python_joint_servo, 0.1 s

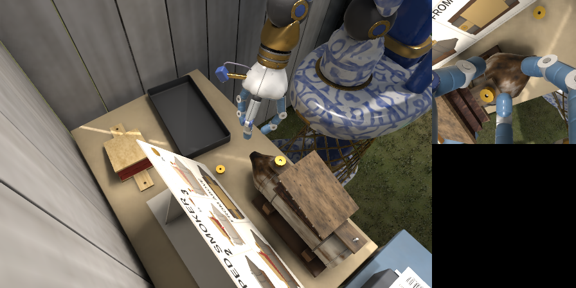R joints 25 2 28 134 20 27 136, 436 60 220, 31 18 -93, -80 -47 -36, 40, tips 0 -28 147, 24 14 146, -24 14 146. Torso joints 544. Base. Camera 701 337 719, -29 -47 -83, -85 53 -1
arm.servo_j([0.434, 0.032, 0.489, 2.340, 0.343, 0.465, 2.379])
arm.gripper.move(0.040)
arm.move_thumb(0.000, -0.028, 0.147)
arm.move_index(0.024, 0.014, 0.146)
arm.move_middle(-0.024, 0.014, 0.146)
torso.move(0.544)
base.move(0.000, 0.000, 0.000)

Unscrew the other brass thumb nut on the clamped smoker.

arm.servo_j([0.435, 0.035, 0.488, 2.338, 0.342, 0.465, 2.379])
base.move(-0.014, 0.028, 0.000)
